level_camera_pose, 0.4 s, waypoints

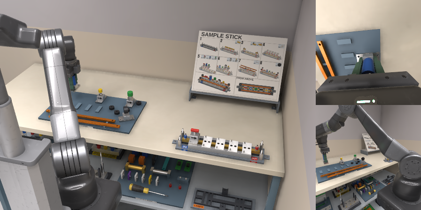R -439 852 1522, 0 100 0, 27 0 96, 30. Base. Camera 933, -1 54 84, 100 1 0
R390713630500600500527500596030 B500500500

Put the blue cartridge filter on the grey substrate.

R419703612500600500527500596018
